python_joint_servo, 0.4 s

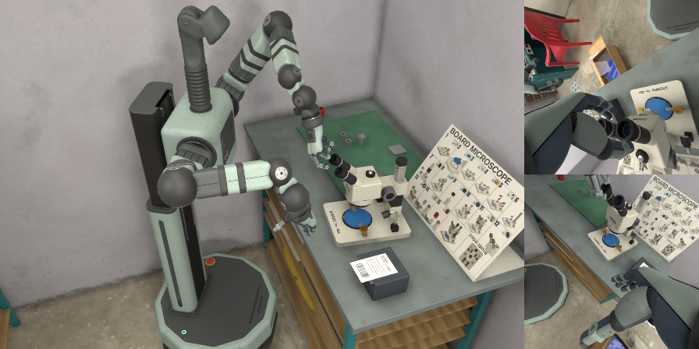R joints 162 56 27 106 63 -49 -75, 378 -307 253, -48 5 -88, 71 60 -35, 81, tips 13 -10 103, 18 89 104, 3 90 105, -11 90 102. L joints 146 11 64 111 43 -19 -105, 450 -14 280, 65 27 -71, 21 83 51, 47, tips 13 -9 104, 20 -69 105, 5 -70 105, -8 -33 53. Torso joints 705. Base. Camera 527 -1217 1209, -18 75 -64, 98 20 -4
right.servo_j([2.831, 0.985, 0.475, 1.857, 1.107, -0.857, -1.300])
right.gripper.move(0.081)
right.move_thumb(0.013, -0.010, 0.103)
right.move_index(0.018, 0.089, 0.104)
right.move_middle(0.003, 0.090, 0.105)
right.move_ring(-0.011, 0.090, 0.102)
left.servo_j([2.551, 0.193, 1.121, 1.936, 0.758, -0.336, -1.837])
left.gripper.move(0.047)
left.move_thumb(0.013, -0.009, 0.104)
left.move_index(0.020, -0.069, 0.105)
left.move_middle(0.005, -0.070, 0.105)
left.move_ring(-0.008, -0.033, 0.053)
torso.move(0.705)
base.move(0.000, 0.000, 0.000)

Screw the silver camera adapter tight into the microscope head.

right.servo_j([2.830, 0.985, 0.476, 1.857, 1.107, -0.858, -1.300])
right.move_middle(0.003, 0.089, 0.105)
left.servo_j([2.560, 0.195, 1.139, 1.939, 0.771, -0.350, -1.828])
left.move_thumb(0.012, -0.010, 0.104)
left.move_ring(-0.008, -0.033, 0.055)
